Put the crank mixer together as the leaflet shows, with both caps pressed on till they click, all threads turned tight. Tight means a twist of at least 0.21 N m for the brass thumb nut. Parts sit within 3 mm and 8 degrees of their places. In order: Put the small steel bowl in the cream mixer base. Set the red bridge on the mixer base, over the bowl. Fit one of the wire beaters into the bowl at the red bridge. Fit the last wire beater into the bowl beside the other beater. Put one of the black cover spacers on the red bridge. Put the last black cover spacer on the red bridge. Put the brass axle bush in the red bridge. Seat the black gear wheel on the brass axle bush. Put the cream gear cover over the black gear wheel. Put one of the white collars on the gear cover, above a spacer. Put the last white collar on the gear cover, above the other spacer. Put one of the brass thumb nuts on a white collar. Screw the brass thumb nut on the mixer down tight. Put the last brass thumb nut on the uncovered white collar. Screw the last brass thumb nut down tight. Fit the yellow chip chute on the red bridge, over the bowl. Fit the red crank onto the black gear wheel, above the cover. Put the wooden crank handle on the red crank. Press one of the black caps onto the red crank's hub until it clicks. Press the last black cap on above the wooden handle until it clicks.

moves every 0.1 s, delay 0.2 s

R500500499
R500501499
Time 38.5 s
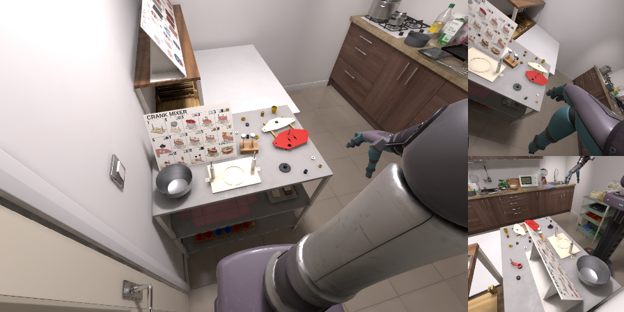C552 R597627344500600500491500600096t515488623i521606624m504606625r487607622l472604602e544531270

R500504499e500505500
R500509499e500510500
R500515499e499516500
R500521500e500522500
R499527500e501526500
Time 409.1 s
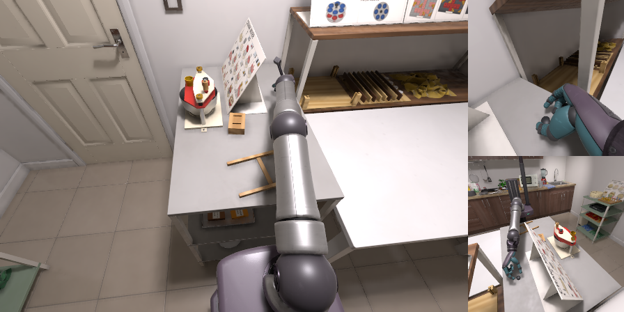C552 R558650483466567566587496549020t515522625i515571625m506544574r490540566l479539560e536600348

R500513498
R500509498
hold
hold
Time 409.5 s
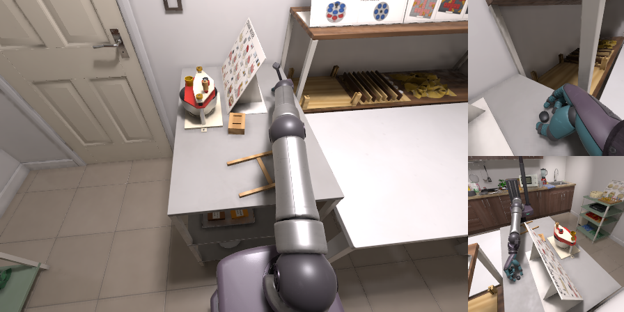C552 R558656483466567566587496549020t515522625i515571625m506544574r490540566l479539560e536603349

R500501499
Rt500506500i500495500
Rt499506500
hold
Rt499505500i500495500
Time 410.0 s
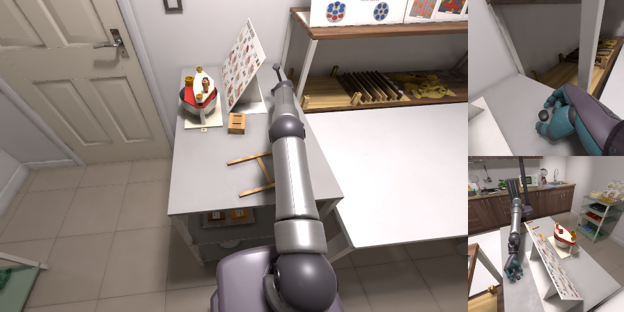C552 R558656483466567566587496549019t516523625i515570625m506544574r490540566l479539560e536604349

Rt499505500i500495500
Rt498505500i500495500
Rt498502499i500499499
Rt498506498i500495498m500500499r500500499l500501499
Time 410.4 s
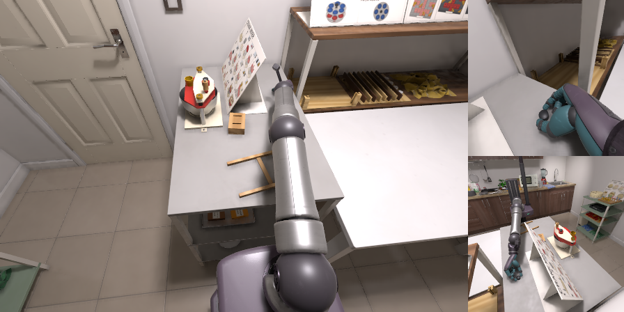C552 R558657483466567566587496549011t517529625i515565626m506544574r490540566l479539560e536604349

Rt499509497i501493498m500500497r500500497l501500497
hold
Rt499508498m500500497r500500497l501500497
Rt499506498m500500497r500500497l500500497
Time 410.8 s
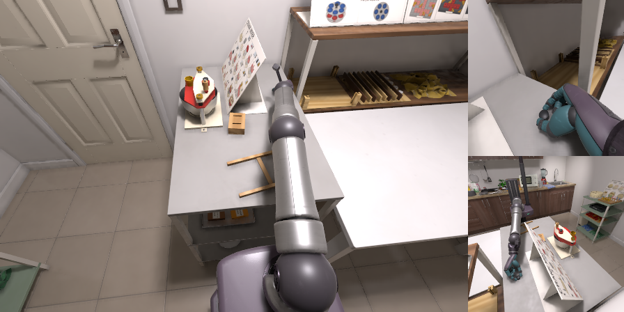C552 R558657483466567566587496549009t517530625i515563625m506544573r490540565l479539559e536604349

Rt498504499i500496499m500500497
Rm500500497r500501498l500501499
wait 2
R501498492
R502497483
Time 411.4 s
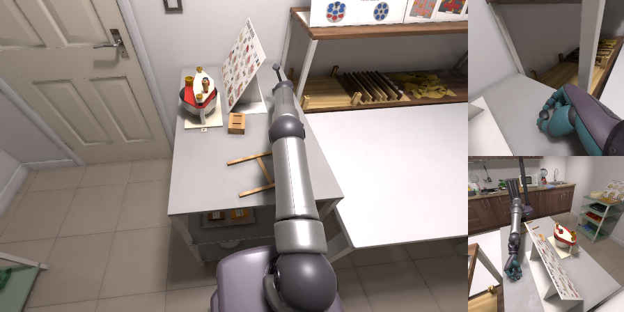C552 R558657483466567566587496549009t517530624i515564625m506544568r490541561l479540555e536604349

R502496472
R502497462
R503497456
R504498452
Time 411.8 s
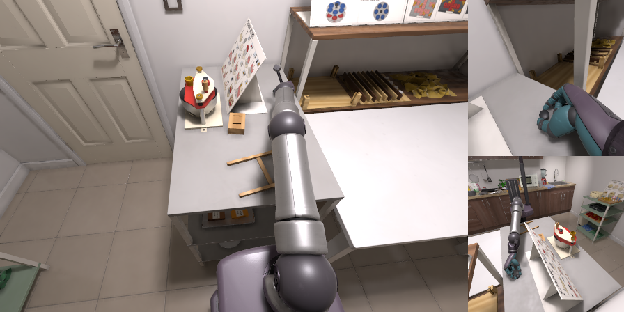C552 R559656479466567566587496549009t516530624i515564625m506544568r490541561l479540555e534597348

R504499451t501504499
R503500451
R504500453e491467482
R503500456t501505499e491472484
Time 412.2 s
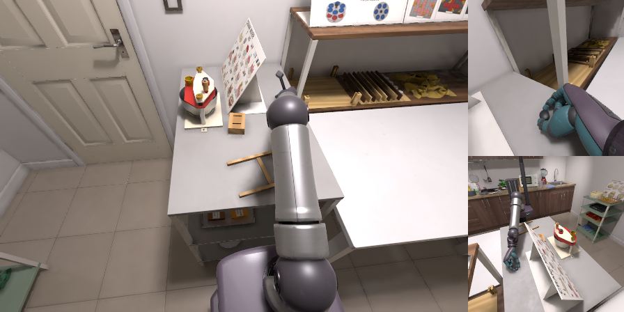C552 R559656466467567566587496549009t515530624i515564625m506544568r490541561l479540555e531582342

R503501464500500500500t501506499i501495499r500501499e493479487
R502502473t501505499e497486491
R502502483t501504499i501496499e499492495
Ri500496499
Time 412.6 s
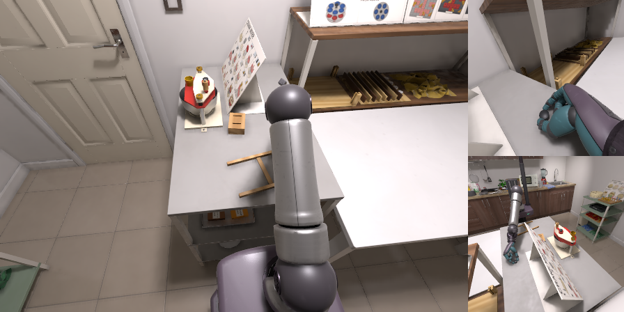C552 R560656452467567566587495549009t516530624i515564625m506544568r490541561l479540555e528572337

hold
hold
hold
hold
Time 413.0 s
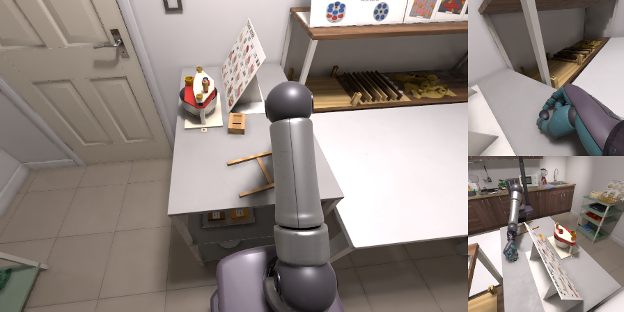C552 R560657448467567566587495548009t517530624i515564625m506544568r490542560l479540555e528570336

hold
hold
R500500500
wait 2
Rt499503499i500497499
Rt500501500i500499500
Rt500499500i500501500
Rt500497500i500503500
Rt500494500i500505500
Rt498492500i500507500m500500502r500500502l500500502
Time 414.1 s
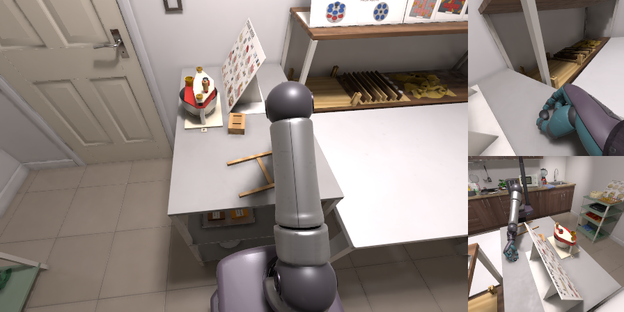C552 R560657448467567566587495549010t517530624i515565626m506544568r490542560l479540555e528570336

Rt497492500i500507500r500498503
Rt496493500i500504500m500500502r500499505
R500498499t496494500i499500500m500500502r500499503l500500502
R500491499499500499500t496495500i500499500m500500504r500500502
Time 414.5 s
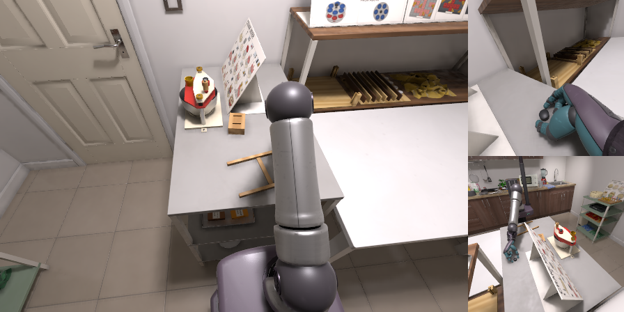C552 R560657448467567566587495549019t518524624i515571625m506544569r490541562l478540556e528570336

R500484499498499499500t496496501m500499503r500500501l500500502
R500481500496495497500i500499500m500500502r500500501
R501483501493490496500t500503500m500500502
R502488501490485494500t502504500l501499501
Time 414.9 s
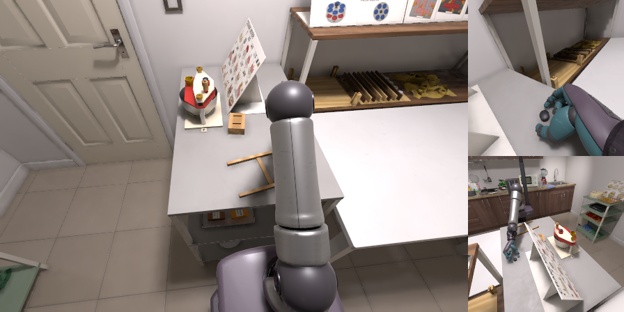C552 R560655448467568565587495549025t514518624i515572625m506543573r490540565l478540558e528569335

R502491502489482493500
R502490502489480491500t501502500
R502489502489479490500
R502489502489479489500
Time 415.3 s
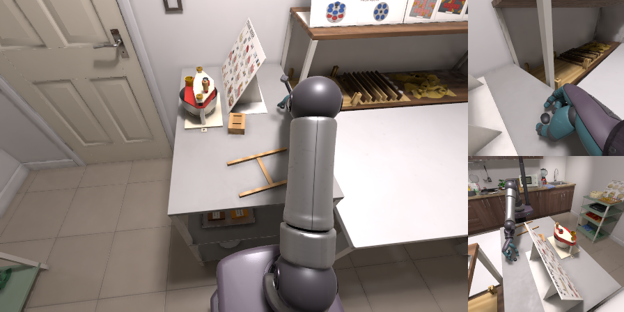C552 R560652448463575554580496560022t515521625i515572626m506543574r490540566l479539559e542565332

R501489502489479489500
R501489502490479488500
R500491501491480487500
R500491501491480486500
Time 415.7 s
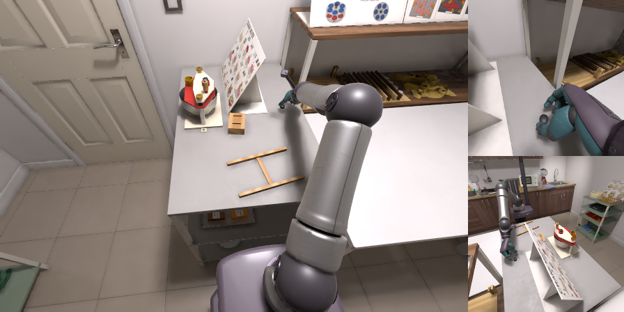C552 R560650449462585536565497576021t515522624i515572626m506543574r490540566l479539560e560568329

R499493501491480486500
R498493501492480485500
R498494500493481485500
R497493500494481484500
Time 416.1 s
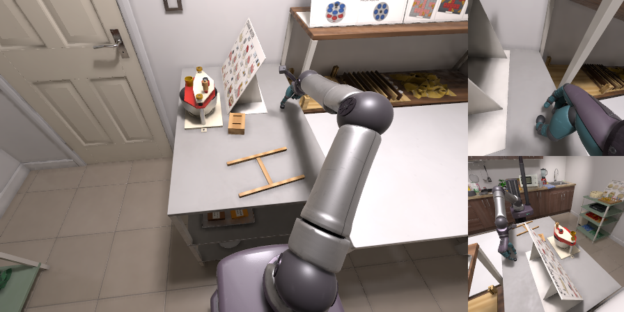C552 R560648449469593519546498589021t515522624i515572626m506543574r490540566l479539560e566572329

R497493500494482483500
R497493501495481483500
R497493500496482483500
R498494500497484486500
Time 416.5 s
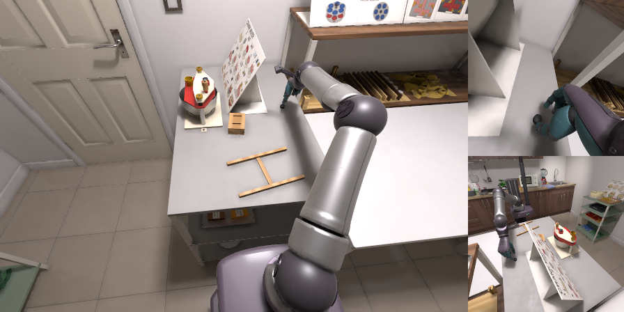C552 R560646449483598506527499596021t515522624i515572626m506543574r490540566l479539560e566576331

R498495499498487490500
hold
R500498499
hold
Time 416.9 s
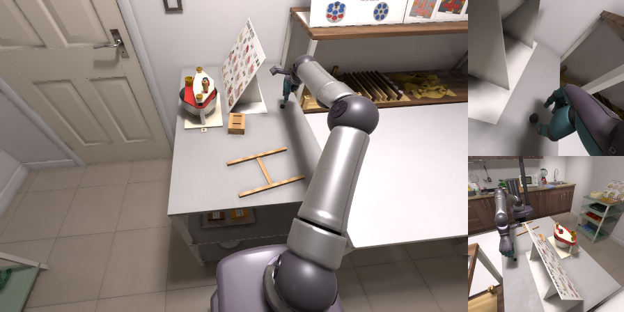C552 R560645449498600500509500600021t515522624i515572626m506543574r490540566l479539560e564577333

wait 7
R499499499t500499500i500501500
Rt500492501i501510501m499501509
Rt500480502i503520502m498514535
Rt501474500i507528499m498537547
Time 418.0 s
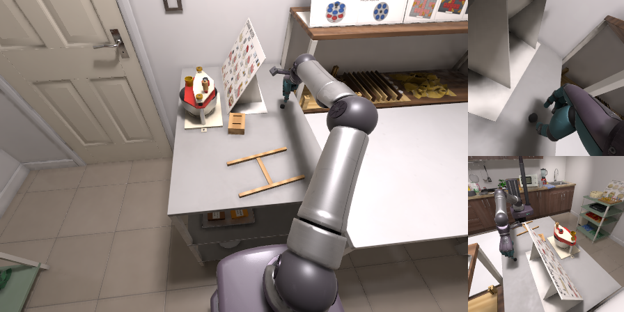C552 R560644449500600500506500600021t515522624i515572626m506543574r490540566l479539560e564578334

Rt501474497i505523497m499558539
Ri506515497m502545518
Rt500491498m502527503
Rm502512500
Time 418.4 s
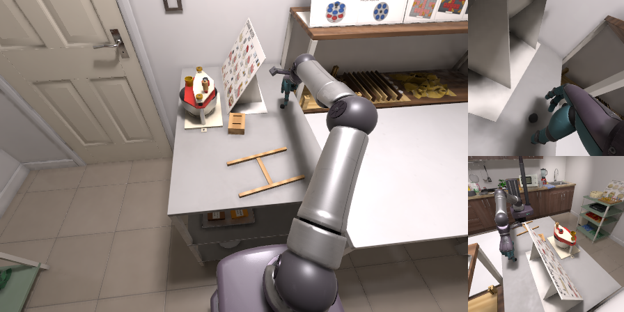C552 R560644449500600500506500600076t515497625i521599626m504576622r490540566l479539560e564578334

hold
Rm500504500
R500500498t500506501i500493501m500493499
R500505498501499500500t500511501i500488501m500489499
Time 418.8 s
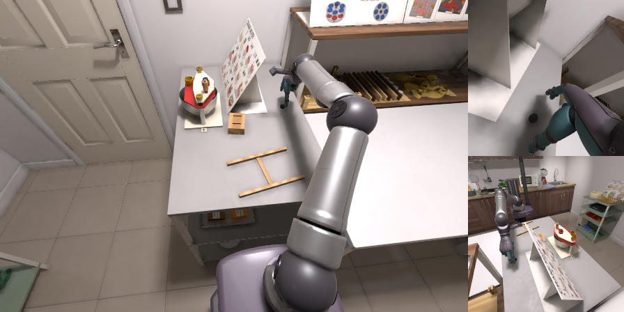C552 R560644449500600500506500600096t515488623i524606624m506605626r490540566l479539560e564578334

R500508498t500515501i500486501m500488500
R501508498t500513500i500488500m500487500
Rt500512500i500488500m500487500
Rt500514500i500489500m500488500
